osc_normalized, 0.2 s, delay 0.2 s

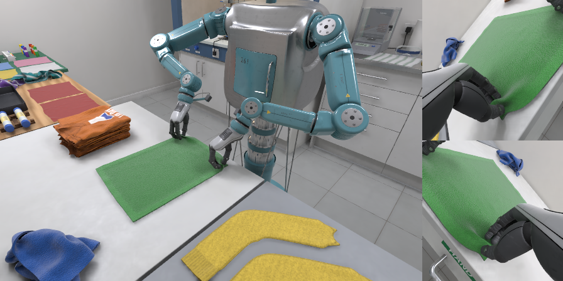R 423 -123 837, 0 0 -100, 98 22 0, 12, tips 15 32 124, 21 59 125, 4 59 125. L 439 121 837, 0 0 -100, -95 30 0, 10, tips 15 -32 125, 21 -57 126, 4 -58 125. Base. Camera 928 590 1364, -58 -61 -54, -72 69 0

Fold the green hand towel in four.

[0.002, 0.002, 0.000, 0.000, 0.000, 0.000, 1.00, 0.001, 0.018, -0.001, 0.000, -0.023, -0.002, 0.000, -0.019, 0.001, 0.001, -0.002, 0.001, 0.000, 0.000, 0.000, 1.00, 0.000, 0.004, 0.001, 0.000, 0.019, -0.004, 0.000, 0.018, 0.001, 0.000, 0.000, 0.000]
